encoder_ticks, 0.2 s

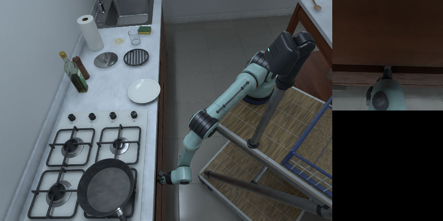R joints -88 92 -7 81 -137 55 -15, 408 612 182, 64 64 -42, 76 -60 24, 40. Camera 0 761 1392, 47 -37 -80, -70 -71 -9
1049,3090,1966,2971,490,2675,1876,40

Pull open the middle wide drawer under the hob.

1038,3083,1972,3003,492,2696,1888,40
